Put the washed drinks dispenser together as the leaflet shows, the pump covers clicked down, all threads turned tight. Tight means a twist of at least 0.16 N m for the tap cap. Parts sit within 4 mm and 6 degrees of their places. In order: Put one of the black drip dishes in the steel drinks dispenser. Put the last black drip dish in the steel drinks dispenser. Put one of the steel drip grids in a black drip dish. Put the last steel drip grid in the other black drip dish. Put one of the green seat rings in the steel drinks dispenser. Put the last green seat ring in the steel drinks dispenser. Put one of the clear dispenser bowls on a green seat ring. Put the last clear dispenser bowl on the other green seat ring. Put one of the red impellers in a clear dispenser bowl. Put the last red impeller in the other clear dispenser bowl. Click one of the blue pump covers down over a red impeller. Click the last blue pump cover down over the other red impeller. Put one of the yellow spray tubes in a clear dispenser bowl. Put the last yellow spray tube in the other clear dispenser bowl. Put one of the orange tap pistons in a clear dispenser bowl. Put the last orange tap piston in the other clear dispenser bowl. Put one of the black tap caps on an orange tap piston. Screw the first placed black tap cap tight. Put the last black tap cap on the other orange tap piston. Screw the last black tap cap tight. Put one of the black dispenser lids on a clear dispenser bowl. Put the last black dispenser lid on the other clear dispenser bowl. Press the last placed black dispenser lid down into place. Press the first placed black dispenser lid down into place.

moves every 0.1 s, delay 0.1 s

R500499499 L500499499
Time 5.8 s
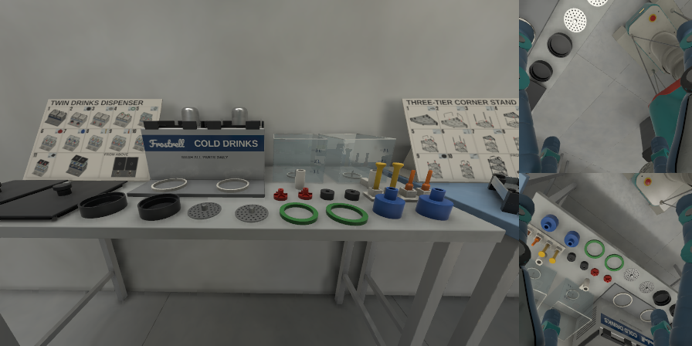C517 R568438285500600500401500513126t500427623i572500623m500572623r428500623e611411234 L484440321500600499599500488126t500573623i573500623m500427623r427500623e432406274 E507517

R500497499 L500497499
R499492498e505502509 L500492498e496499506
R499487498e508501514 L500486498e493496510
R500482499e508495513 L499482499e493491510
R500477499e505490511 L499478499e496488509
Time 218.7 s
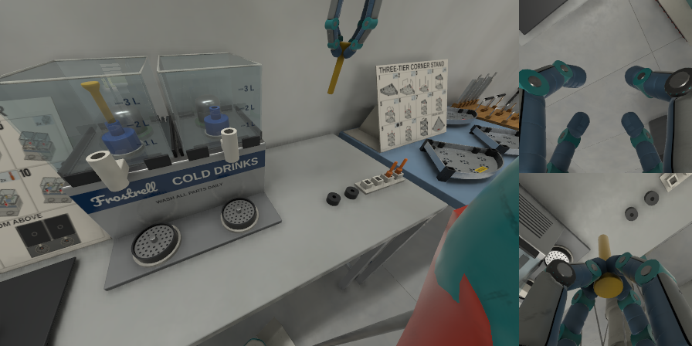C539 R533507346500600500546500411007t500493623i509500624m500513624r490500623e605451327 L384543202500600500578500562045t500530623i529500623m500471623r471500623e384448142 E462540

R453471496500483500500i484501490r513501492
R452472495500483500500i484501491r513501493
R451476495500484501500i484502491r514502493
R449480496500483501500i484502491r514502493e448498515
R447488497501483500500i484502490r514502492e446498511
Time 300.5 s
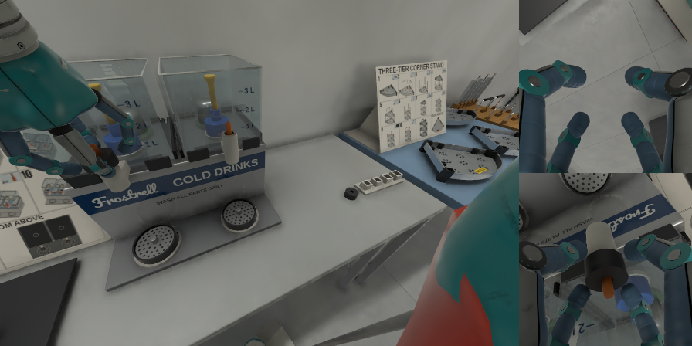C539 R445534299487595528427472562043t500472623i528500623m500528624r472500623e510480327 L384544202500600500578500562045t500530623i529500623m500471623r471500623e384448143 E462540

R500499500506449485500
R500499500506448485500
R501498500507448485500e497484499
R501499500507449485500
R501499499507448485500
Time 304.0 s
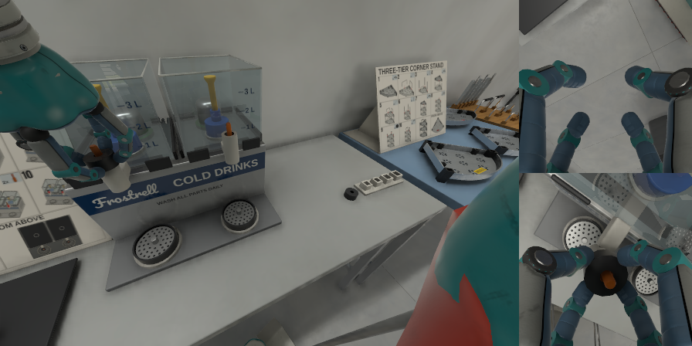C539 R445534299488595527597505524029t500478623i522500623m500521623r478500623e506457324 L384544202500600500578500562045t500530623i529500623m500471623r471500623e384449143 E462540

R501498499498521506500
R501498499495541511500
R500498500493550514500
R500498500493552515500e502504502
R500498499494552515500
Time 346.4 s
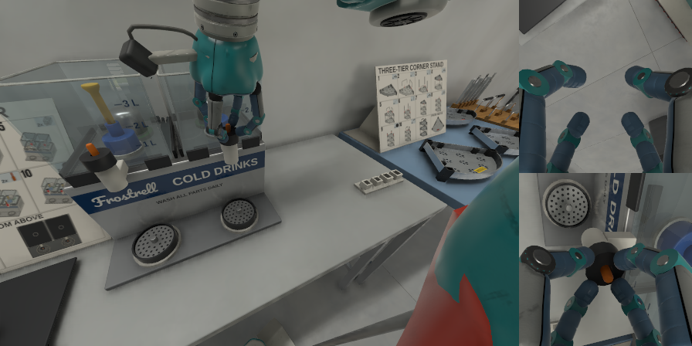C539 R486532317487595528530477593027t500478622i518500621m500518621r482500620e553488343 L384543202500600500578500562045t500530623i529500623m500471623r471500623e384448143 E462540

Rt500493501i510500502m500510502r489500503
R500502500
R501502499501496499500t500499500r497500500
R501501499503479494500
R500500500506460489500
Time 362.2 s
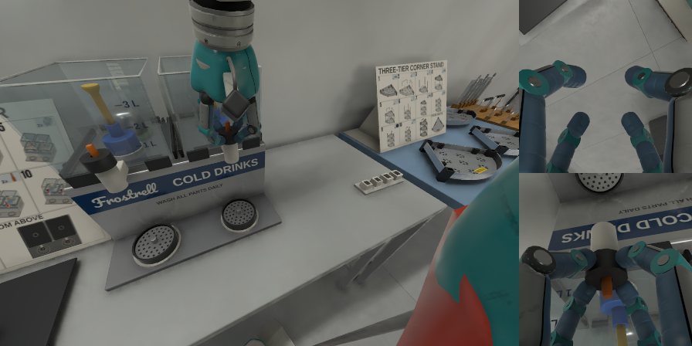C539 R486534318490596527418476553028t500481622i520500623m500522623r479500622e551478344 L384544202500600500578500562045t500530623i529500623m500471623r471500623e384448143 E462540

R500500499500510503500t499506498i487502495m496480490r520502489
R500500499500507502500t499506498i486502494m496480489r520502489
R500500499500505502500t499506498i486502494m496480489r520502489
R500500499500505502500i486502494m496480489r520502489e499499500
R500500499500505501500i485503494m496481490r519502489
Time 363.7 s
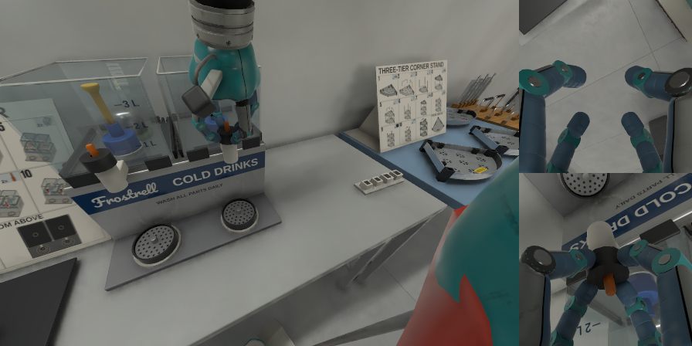C539 R486534318489596528443471577027t500480622i522500623m500520622r481500621e551480344 L384543202500600500578500562045t500530623i529500623m500471623r471500623e384448143 E462540

R500499500500496499500i482504492m498481491r516503492
R500499500501491497500i482504492m498483492r516503492
Ri481504491m498483492r517503491
Ri480503490m498485493r516503491
Ri480503490m498485493r516503492
R500500499500502500500i480503490m499485493r516503492
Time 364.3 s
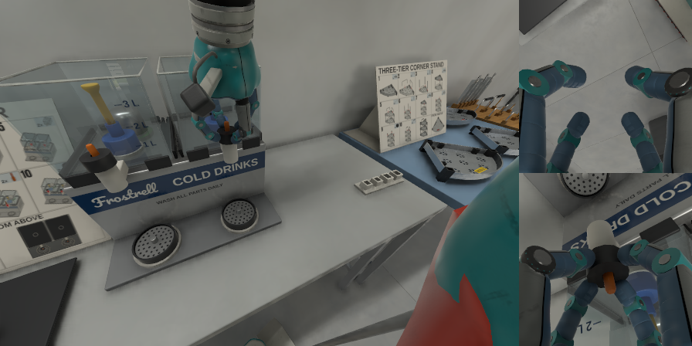C539 R486533318489595528442471576025t500480622i522500624m500518621r482500621e551480344 L384543202500600500578500562045t500530623i529500623m500471623r471500623e384448143 E462540

R500500499499505502500i480503490m499485493r515503492
R500500500498509503500i480503490m499485493r515503492
R500500500498510503500i480503490m499485493r515503492
R501500500499511502500i480503490m499485493r516503492
R501500500499512502500i480503490m499485493r516503492
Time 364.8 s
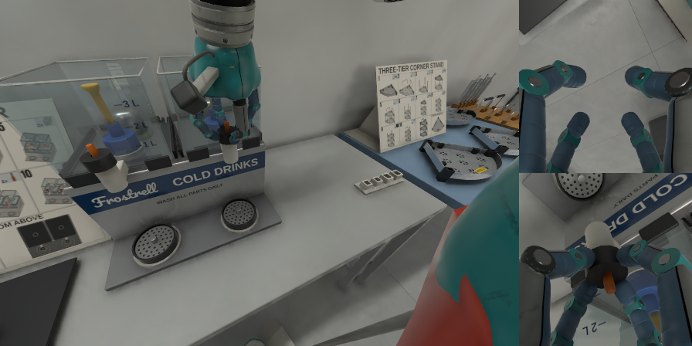C539 R485533318489595527451471582026t500479622i521500623m500518621r481500621e552481344 L384543202500600500578500562045t500530623i529500623m500471623r471500623e384448143 E462540

R501501500498512503500i481503490m499485493r516503492
R501501500498511503500t500508497i481503491r517503492
R502501500499510502500i482503491r517503491
Ri482503491r517503491
Ri482503491r517503491
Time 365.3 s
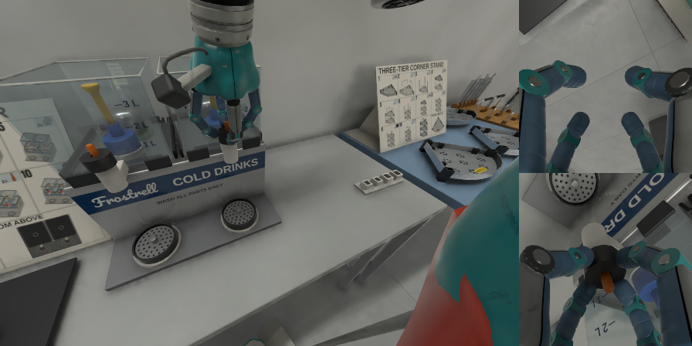C539 R485533318489595528467470590026t500478623i520500622m500518621r479500622e552483344 L384543202500600500578500562045t500530623i529500623m500471623r471500623e384448143 E462540

Ri482503492r517503492
Ri482503492r517503492
R501499500500500500500i482503492m500486494r517503492
Ri482503491r517503491
Ri482503491m500487494r517503491
Rt500509497i482503491r517503491
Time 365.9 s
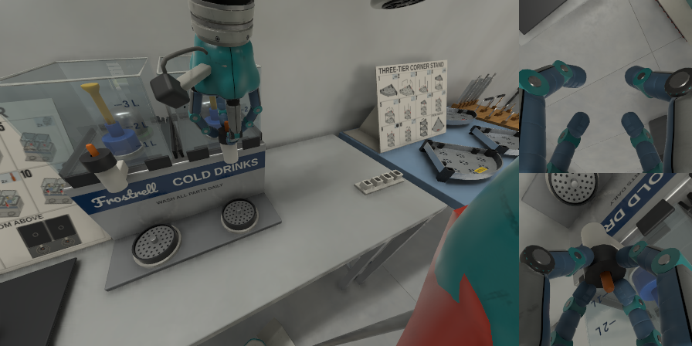C539 R485533318488595528467470590026t500478623i520500623m500518621r479500622e552483343 L384543202500600500578500562045t500530623i529500623m500471623r471500623e384448143 E462540

R500499500500500500500i482503491r517502492
Ri482503491r517502491
Rt500509496i482502491r517502491
Ri482502491r517502491
Rt500507497i485502493m500490496r514502494
Rt500503499i494501498m500496499r505501498
Rt500499500i501500500m500501500r499500500
Rt500498500i502500500m500502500r498500500
Rt500497500i503500500m500504500r497500500
Rt500496500i504500500m500505500r496500500
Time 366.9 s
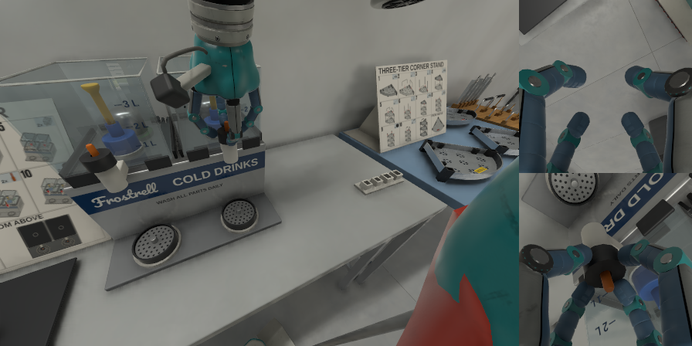C539 R485533318488595528467470589029t500476623i523500623m500518621r477500622e551483344 L384543202500600500578500562045t500530623i529500623m500471623r471500623e384448143 E462540

R501499499
Ri503500500m500505501r498500500
Rt500499500i502500500m500505501r498500500
Ri502500500r498500501
Rm500503501
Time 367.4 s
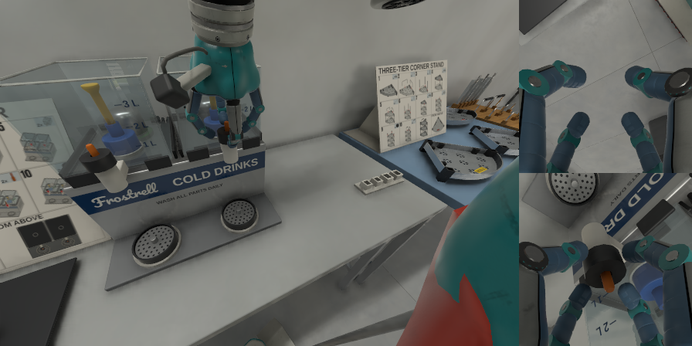C539 R485533318488595528467470590039t500472623i527500623m500525622r473500622e552483343 L384543202500600500578500562045t500530623i529500623m500471623r471500623e384448142 E462540

Rm500502501
Rm500502501
R500498499
R502491497500503500500
R504482494
R504477493
R503478493
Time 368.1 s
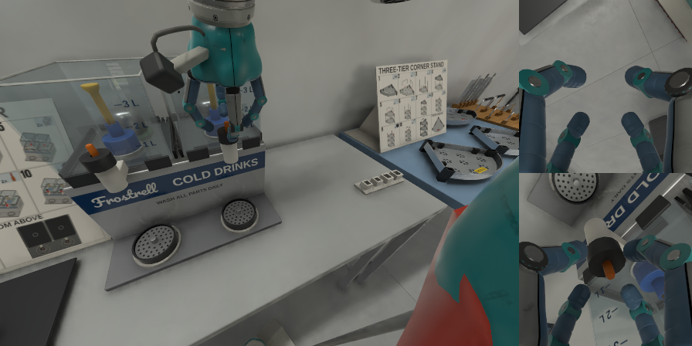C539 R486528316489595528470470590042t500472623i528500623m500528623r472500623e551482344 L384543202500600500578500562045t500530623i529500623m500471623r471500623e384448142 E462540

R502485495
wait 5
R500499500
hold
hold
R500499499
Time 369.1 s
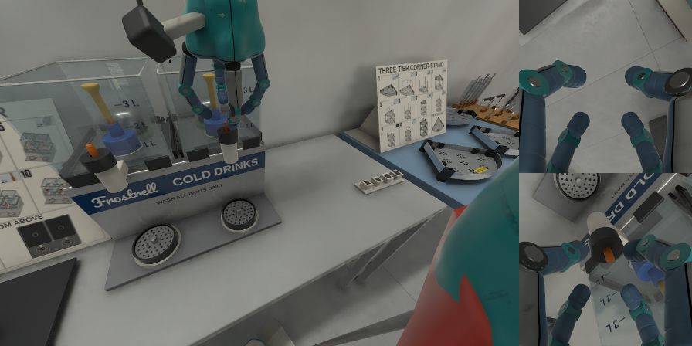C539 R487524315489595528470470590042t500472623i528500623m500528623r472500623e550478344 L384543202500600500578500562045t500530623i529500623m500471623r471500623e384448142 E462540

B500500494
R500499500 B500500484
B500500469
R502499499499501500500 L501499500 B500499457
B500498447
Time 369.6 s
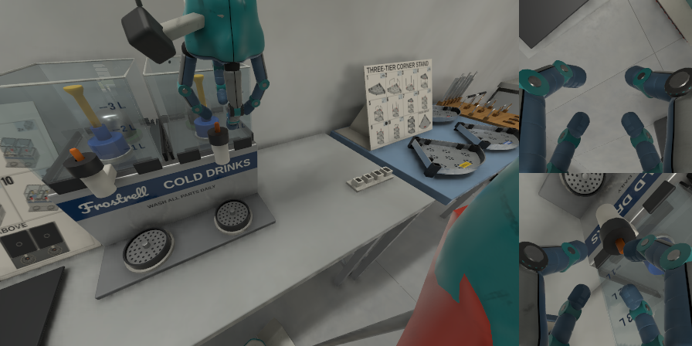C539 R487524315489595528470470590042t500472623i528500623m500528623r472500623e548479345 L384543202500600500578500562045t500530623i529500623m500471623r471500623e385449141 E462540

R500499501500500500500 L500499502 B500497438
B500496430
R501499500 B500494426
B500492423
B500490424
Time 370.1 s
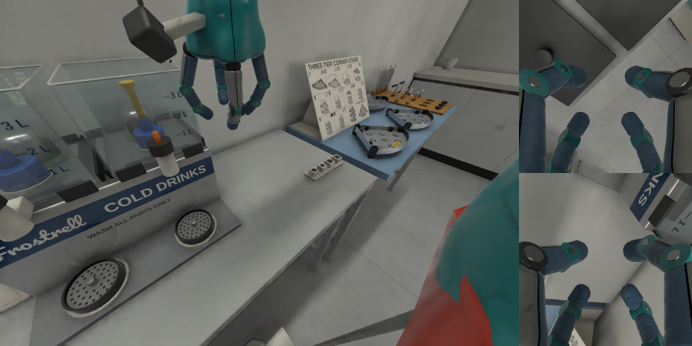C539 R487524315489596528470470591042t500472623i528500623m500528623r472500623e550479344 L384543202500600500578500562045t500530623i529500623m500471623r471500623e384449143 E462540

L500499500 B500488426
B500485432
B500483439
B500481446
B501480456
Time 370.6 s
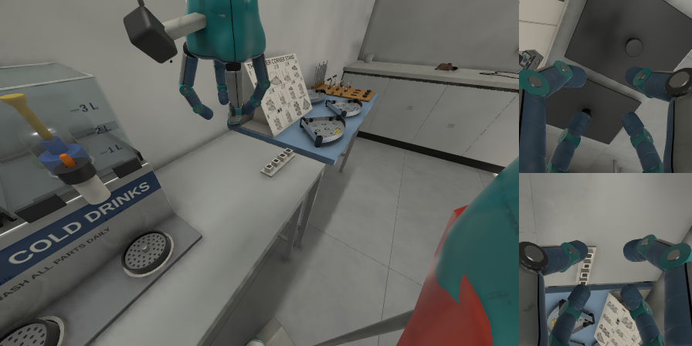C539 R487524315489596528470470591042t500472623i528500623m500528623r472500623e548479345 L384543202500600500578500562045t500530623i529500623m500471623r471500623e385449141 E462540

B502478465
L500499499 B502477478
hold
hold
hold
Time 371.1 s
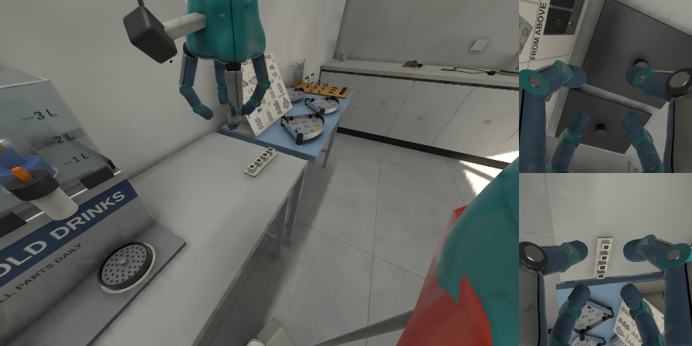C540 R487524315489596528470471591042t500472623i528500623m500528623r472500623e550479344 L384544202500600500578500562045t500530623i529500623m500471623r471500623e384448142 E462540

L501498499
hold
hold
B500500500
E510499
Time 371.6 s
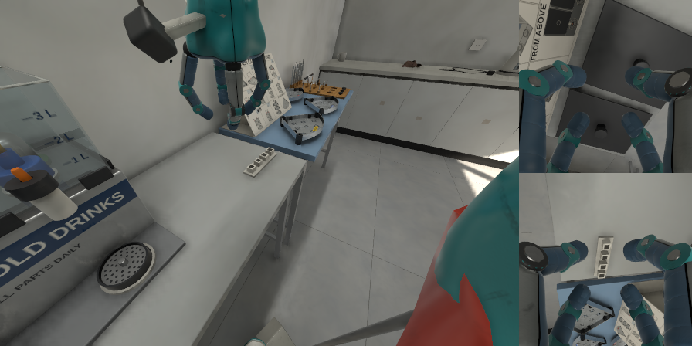C540 R487524315489596528470471591042t500472623i528500623m500528623r472500623e550479344 L384543202500600500578500562045t500530623i529500623m500471623r471500623e384448143 E462540

E533496
R499499499 L500499498 E565491
L500500498 E597486
R499499499500499500500 L501499497500499500500 E624482
L501498497 E642479
